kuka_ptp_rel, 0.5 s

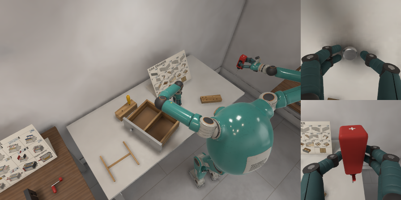R joints 95 131 -90 137 -164 9 -4, 468 -376 334, 92 26 -30, 28 -96 3, 35, tips 0 -23 143, 12 29 147, -12 29 147. L joints 92 55 -86 94 -93 72 60, 502 172 27, 0 0 -100, 100 -1 0, 40, tips 0 29 145, 12 -28 147, -12 -28 146. Torso joints 450. Base. Camera -339 742 1403, 56 -22 -80, -38 -92 -2

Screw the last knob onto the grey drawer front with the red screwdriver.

R: GRIP(19.7)
L: GRIP(7.3)
L: SET_thumb({thumb_x 0.0, thumb_y -26.8, thumb_z -10.7})
L: SET_index({index_x 0.0, index_y 21.2, index_z -6.8})
L: SET_middle({middle_x 0.0, middle_y 20.5, middle_z -6.8})
